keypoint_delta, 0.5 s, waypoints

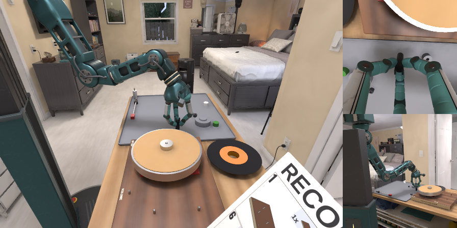R 21 348 588, 2 100 0, -92 2 39, 11, tips 0 -15 151, 12 7 150, -11 6 150. Base. Camera 423, 0 47 88, 100 1 0

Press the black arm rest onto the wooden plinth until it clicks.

R485395395478501498510499505t500509496i488493493m512493493 B500500500
